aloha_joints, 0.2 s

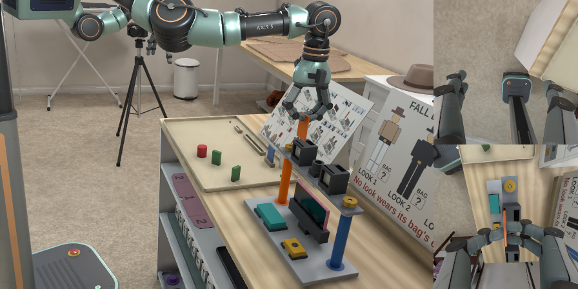R joints 33 61 52 48 -100 -15, 431 -715 281, 0 -1 -100, 95 -32 0, 0, tips 0 -9 129, 12 7 130, -12 7 130. L joints 32 -8 83 -7 -115 91, 566 183 218, 0 0 -100, 0 -100 0, 126, tips 0 75 145, 12 -74 147, -12 -74 147. Torso joints 846. Base. Camera -348 -1354 643, 57 71 -41, 80 -60 8
[0.565, -0.136, 1.455, -0.126, -2.014, 1.590, 1.00, 0.000, 0.075, 0.145, 0.012, -0.074, 0.147, -0.012, -0.074, 0.147, 0.575, 1.068, 0.901, 0.837, -1.741, -0.258, 0.00, 0.000, -0.009, 0.129, 0.012, 0.007, 0.130, -0.012, 0.007, 0.130, 0.846, 0.000, 0.000, 0.000]

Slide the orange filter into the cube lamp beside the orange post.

[0.566, -0.136, 1.453, -0.125, -2.013, 1.590, 1.00, 0.000, 0.075, 0.145, 0.012, -0.074, 0.147, -0.012, -0.074, 0.147, 0.597, 1.051, 0.870, 0.812, -1.740, -0.275, 0.00, 0.000, 0.000, 0.123, 0.012, -0.001, 0.125, -0.012, -0.001, 0.126, 0.846, 0.000, 0.000, 0.000]
